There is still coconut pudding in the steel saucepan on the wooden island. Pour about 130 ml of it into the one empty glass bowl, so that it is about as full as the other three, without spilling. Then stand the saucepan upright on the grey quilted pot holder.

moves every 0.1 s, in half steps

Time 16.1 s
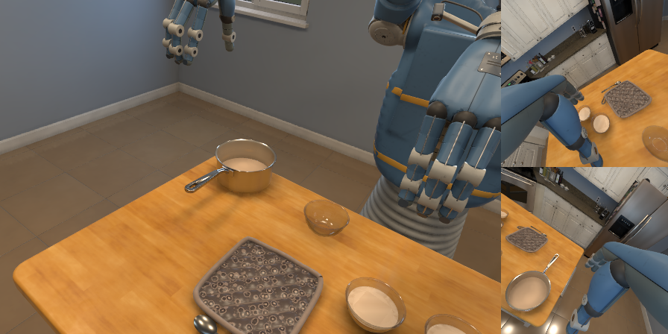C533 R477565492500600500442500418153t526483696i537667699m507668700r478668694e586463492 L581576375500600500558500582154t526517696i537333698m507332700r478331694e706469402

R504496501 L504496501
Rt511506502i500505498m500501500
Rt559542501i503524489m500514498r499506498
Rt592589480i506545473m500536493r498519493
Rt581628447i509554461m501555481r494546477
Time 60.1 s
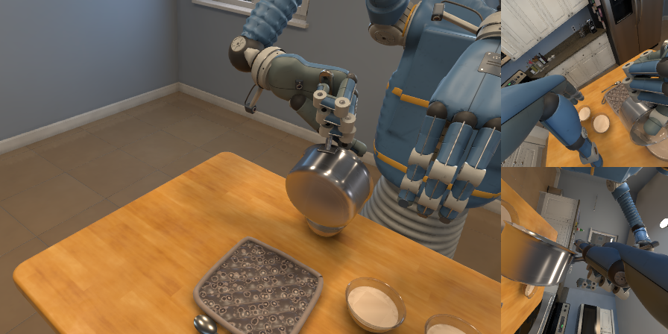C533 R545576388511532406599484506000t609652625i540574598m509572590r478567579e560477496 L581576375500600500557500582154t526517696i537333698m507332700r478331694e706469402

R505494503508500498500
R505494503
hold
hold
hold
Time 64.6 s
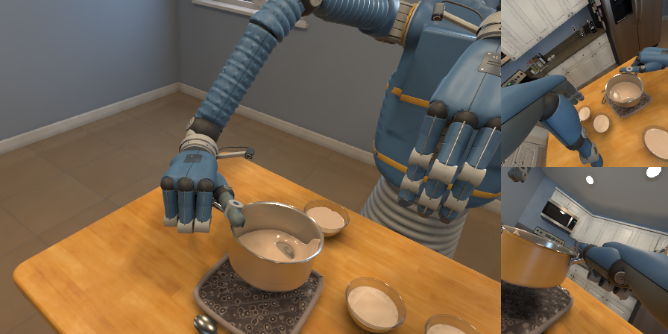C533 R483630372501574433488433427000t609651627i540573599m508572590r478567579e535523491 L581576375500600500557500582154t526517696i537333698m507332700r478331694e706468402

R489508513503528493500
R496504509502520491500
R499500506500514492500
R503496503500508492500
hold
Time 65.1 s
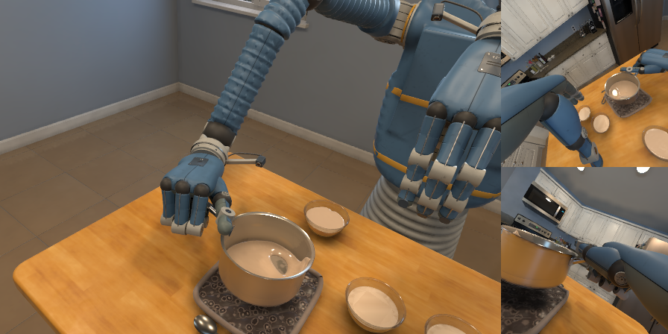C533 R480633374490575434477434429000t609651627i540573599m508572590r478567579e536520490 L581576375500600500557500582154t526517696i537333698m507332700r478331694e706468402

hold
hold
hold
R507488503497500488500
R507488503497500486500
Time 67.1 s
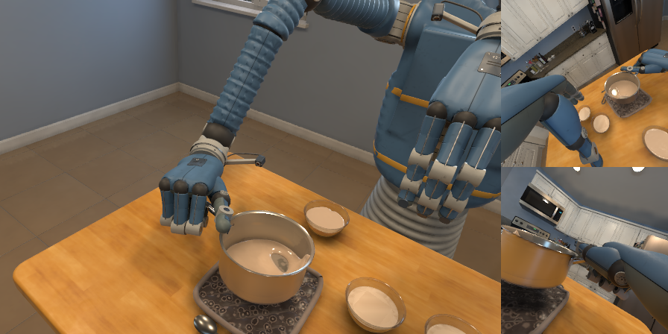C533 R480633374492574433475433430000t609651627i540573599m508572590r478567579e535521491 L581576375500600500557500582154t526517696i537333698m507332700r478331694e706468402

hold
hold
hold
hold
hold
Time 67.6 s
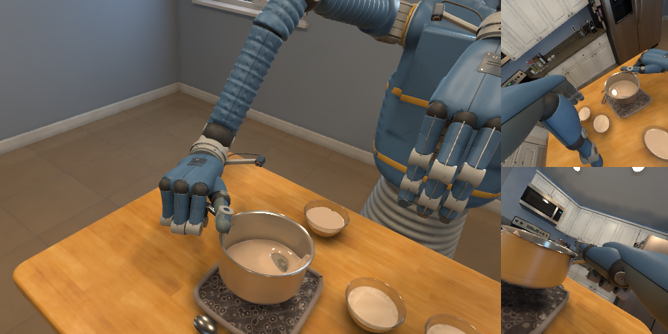C533 R480633374492574433475433430000t609651627i540573599m508572590r478567579e535521491 L581576375500600500557500582154t526517696i537333698m507332700r478331694e706468402

hold
hold
R507504503502500489500
R507516503506500490500
R507530503508500490500
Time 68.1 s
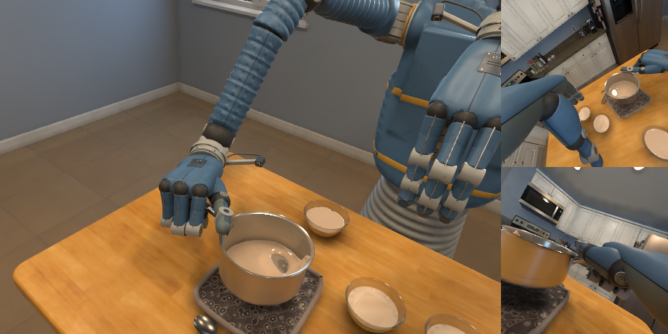C533 R480634374493575434474435429000t609651627i540573599m508572590r478567579e535522491 L581576375500600500557500582154t526517696i537333698m507332700r478331694e706468402

R507536503510500491500
R506534501510500491500
R506530501
R507526503504500491500
R507522504
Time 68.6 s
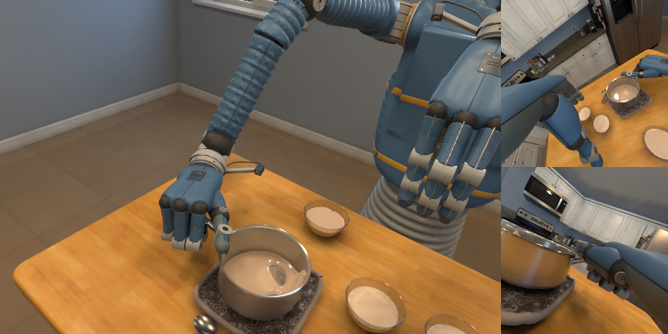C533 R480644374493579439475440424000t609651627i540573599m508572590r478567579e536526488 L581576375500600500557500582154t526517696i537333698m507332700r478331694e706468402

R507514503
R507512503
R505508503
hold
hold
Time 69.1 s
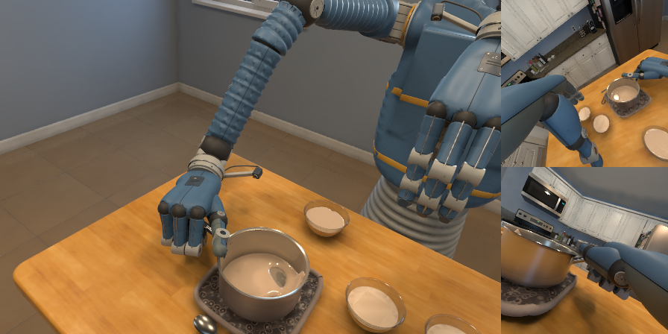C533 R480647374496579439472440425000t608651626i540574599m508572590r478567579e535530488 L581576375500600500558500582154t526517696i537333698m507332700r478331694e706468402

hold
hold
hold
hold
hold
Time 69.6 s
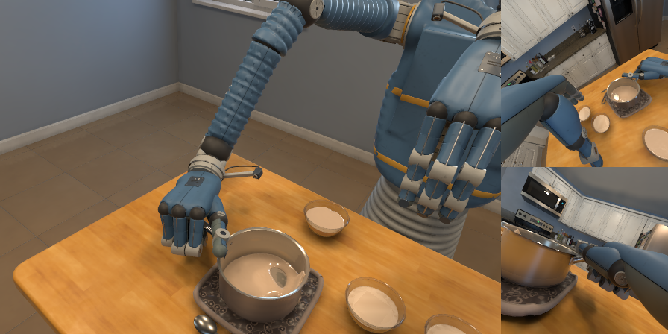C533 R480647374496579439472440425000t608651626i540574599m508572590r478567579e535530488 L581576375500600500557500582154t526517696i537333698m507332700r478331694e706468402

hold
hold
R504494501
R505490503498500490500
hold
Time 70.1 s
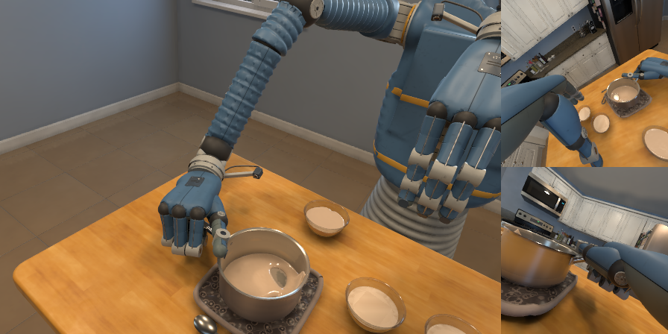C533 R481647374497579439472440425000t608651626i540574599m508572590r478567579e535530488 L581576375500600500557500582154t526517696i537333698m507332700r478331694e706468402

hold
R504488501499500496500
R505490503498500490500
hold
R505490503498500490500
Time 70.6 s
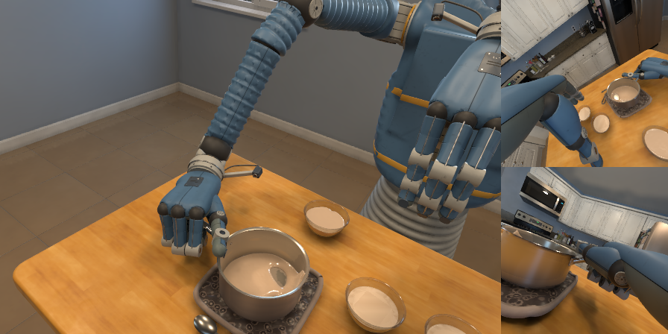C533 R481647374498579439470441425000t609651627i540573599m508572590r478567579e535530489 L581576375500600500557500582154t526517696i537333698m507332700r478331694e706468402

hold
R505488503
R504494501500500502500i500501499m501500501r500500502
Ri500503516m501501524r501499524
Ri500516539m500516552r501513553
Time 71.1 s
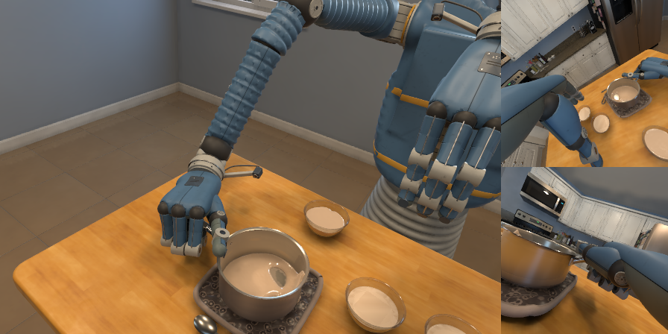C533 R480647374497579439471440425000t609651627i540573600m509572592r478567580e535529488 L581576375500600500557500582154t526517696i537333698m507332700r478331694e706468402

Ri500520541m500529558r500526558
Ri500521530m498528540r499529543
Rm498516514r499514515
Rt499501500i500508506m500506505r500507507
Rr500503503
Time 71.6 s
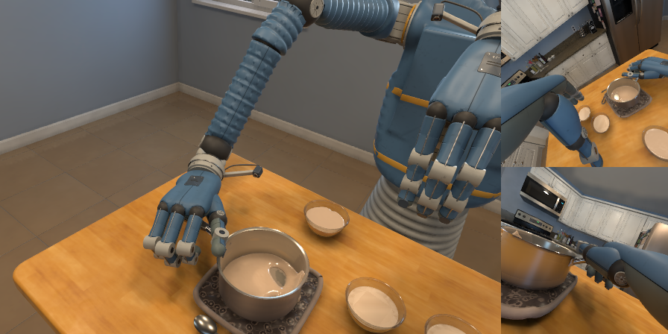C533 R481646374497579439471441425000t607652627i540596646m508600654r478591644e535530488 L581576375500600500557500582154t526517696i537333698m507332700r478331694e706468402

hold
Rt498501500
hold
hold
R502490501t499500501
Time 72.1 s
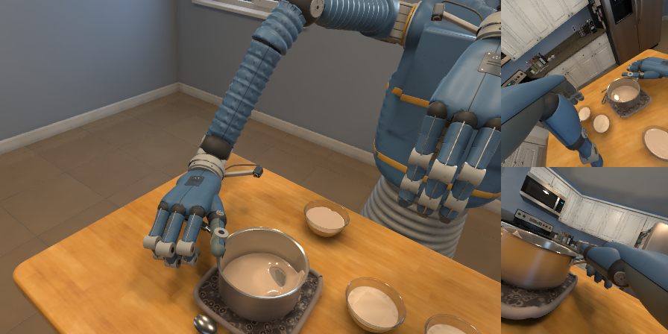C533 R481647374497579439471441425000t606653627i540600648m508602656r478594647e535530488 L581576375500600500557500582154t526517696i537333698m507332700r478331694e706468402

R500478500
R500456500
R502434500
R504410501t501500500
R505392503t501500499
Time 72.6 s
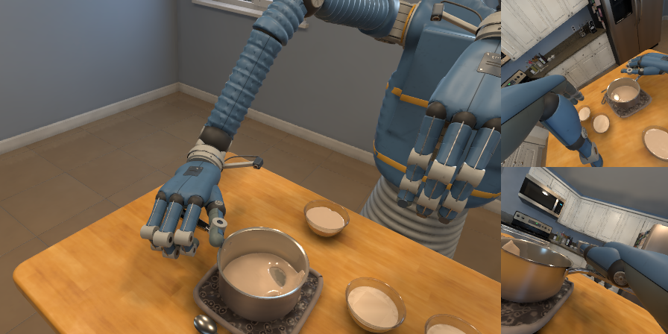C533 R480640374497579438470440425000t605652628i540600648m508602656r478594647e536522490 L581576375500600500558500582154t526517696i537333698m507332700r478331694e706468402

R512380516
R521378530
R534394552
R542416566
R543442570
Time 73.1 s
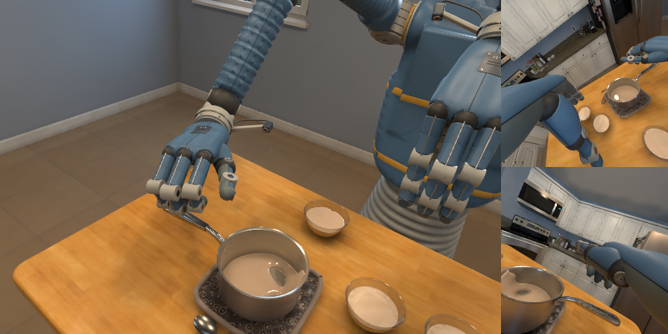C533 R484616381496579438470440426000t606653627i540600648m508602656r478595648e539500497 L581576375501600500557500582154t526517696i537333698m507332700r478331694e706468402

R541458562
R532472548
R525482535
R517490521
R510494510
